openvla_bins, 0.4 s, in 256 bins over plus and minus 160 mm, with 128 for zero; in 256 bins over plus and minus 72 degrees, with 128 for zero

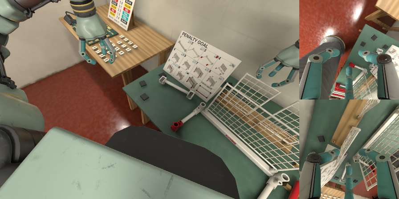R 528 -96 545, -1 56 83, -75 54 -38, 55, tips 0 -36 147, 31 18 147, -31 18 147. L -179 -162 473, 0 56 83, -7 -83 56, 55, tips 0 36 147, 31 -18 147, -31 -18 147. Base. Head 20 56. Camera 701, 0 -56 -83

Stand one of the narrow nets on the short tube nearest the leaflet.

128 127 130 128 129 129 99 128 128 128 128 128 128 128 128 128 128 128 128 128 128 128 99 128 128 128 128 128 128 128 128 128 128 128 128 128 128
